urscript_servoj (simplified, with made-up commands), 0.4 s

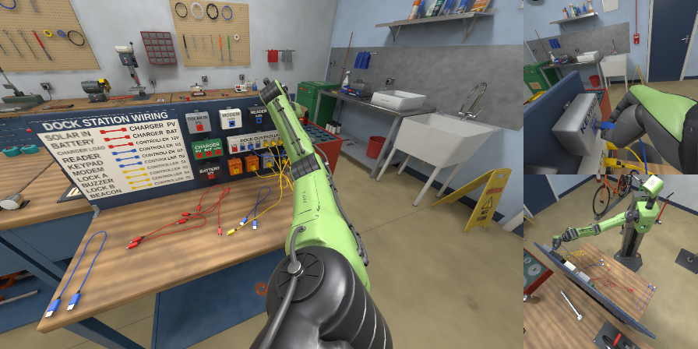R joints 51 70 66 -96 101, 390 -801 331, 44 -50 -74, -73 -68 3, 2, tips 18 35 124, 16 59 126, 7 45 62, -10 43 56. Torso joints 691. Base. Head -60 36. Camera 94 -76 582, 41 -70 -58, -86 -50 0
servoj([0.8912, 1.2205, 1.1441, -1.6732, 1.7666])
rq_move(250)
set_thumb([0.018, 0.035, 0.124])
set_index([0.016, 0.059, 0.126])
set_middle([0.007, 0.045, 0.062])
set_ring([-0.010, 0.043, 0.056])
set_torso([0.691])
set_base([0.000, 0.000, 0.0000])
set_head([-1.0440, 0.6200])

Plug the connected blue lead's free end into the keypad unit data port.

servoj([0.8809, 1.2318, 1.1718, -1.7384, 1.7562])
rq_move(255)
set_thumb([0.017, 0.049, 0.119])
set_index([0.019, 0.041, 0.119])
set_middle([0.007, 0.046, 0.061])
set_ring([-0.010, 0.044, 0.055])
set_base([0.000, 0.000, 0.0002])
